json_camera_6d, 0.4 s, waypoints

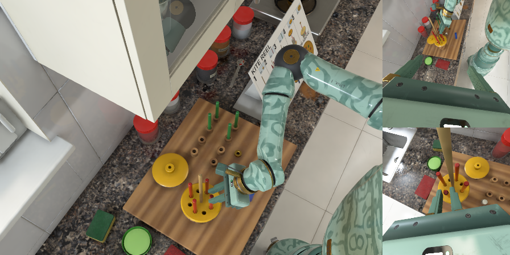R 63 195 1093, -59 39 70, -3 -88 47, 18. L 61 415 700, 6 -35 94, 85 52 14, 110. Camera 1325, -3 -47 -88
{"right": {"position": [0.063, 0.195, 1.093], "rotation": [-0.806, -0.257, -0.533, -0.029, -0.882, 0.470], "gripper": 0.018}, "left": {"position": [0.061, 0.415, 0.700], "rotation": [0.531, -0.783, -0.324, 0.845, 0.516, 0.137], "gripper": 0.110}}

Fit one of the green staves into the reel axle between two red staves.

{"right": {"position": [0.098, 0.143, 1.106], "rotation": [-0.806, -0.268, -0.527, -0.014, -0.882, 0.470], "gripper": 0.031}, "left": {"position": [0.061, 0.415, 0.700], "rotation": [0.531, -0.783, -0.324, 0.845, 0.516, 0.138], "gripper": 0.110}}
